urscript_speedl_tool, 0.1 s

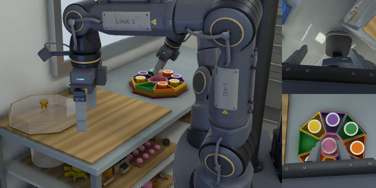R 81 626 1735, -38 91 18, 43 1 90, 39. L -115 440 916, 0 100 0, 7 0 100, 110. Base. Camera 705, 1 39 92, 100 -2 0

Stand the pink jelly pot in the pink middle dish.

speedl(in_tool([-0.018, 0.003, 0.049, 0.00, 0.00, 0.00]), a=5) # right
rq_move(172) # right
speedl(in_tool([0.000, 0.000, 0.000, 0.00, 0.00, 0.00]), a=5) # left
rq_move(0) # left
set_base([0.000, 0.000, 0.00])
